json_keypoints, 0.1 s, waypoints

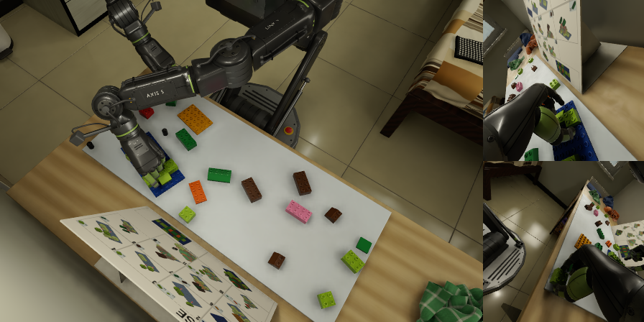R 328 -124 31, 1 0 -100, 3 100 0, 17, tips 15 22 125, 15 66 126, 7 43 74, -10 40 66, -22 39 59. L 628 78 56, 0 0 -100, -25 -97 0, 33, tips 15 -13 124, 15 -80 125, 7 -44 68, -10 -42 59, -22 -40 54. Base. Camera 808 480 877, -39 -25 -89, -58 81 3
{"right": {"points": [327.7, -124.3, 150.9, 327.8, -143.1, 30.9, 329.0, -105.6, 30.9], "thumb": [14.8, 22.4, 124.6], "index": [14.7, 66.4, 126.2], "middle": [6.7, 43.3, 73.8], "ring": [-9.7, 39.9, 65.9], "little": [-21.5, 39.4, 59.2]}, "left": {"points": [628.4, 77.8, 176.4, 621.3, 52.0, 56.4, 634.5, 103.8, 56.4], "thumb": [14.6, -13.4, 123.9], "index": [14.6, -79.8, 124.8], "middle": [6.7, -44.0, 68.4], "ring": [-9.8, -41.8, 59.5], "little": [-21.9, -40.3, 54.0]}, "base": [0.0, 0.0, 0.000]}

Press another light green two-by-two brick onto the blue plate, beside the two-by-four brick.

{"right": {"points": [328.2, -124.5, 150.9, 328.6, -135.7, 30.9, 329.1, -113.3, 30.9], "thumb": [15.8, 28.4, 123.6], "index": [15.7, 59.4, 124.2], "middle": [6.6, 43.3, 73.9], "ring": [-9.8, 40.1, 65.2], "little": [-21.3, 39.4, 58.5]}, "left": {"points": [629.5, 77.2, 180.4, 621.1, 52.3, 60.3, 634.7, 103.5, 60.4], "thumb": [14.8, -13.9, 124.0], "index": [15.1, -79.3, 124.7], "middle": [5.7, -44.0, 73.4], "ring": [-9.9, -41.0, 63.3], "little": [-20.9, -38.3, 57.0]}, "base": [-0.2, 0.2, 0.000]}
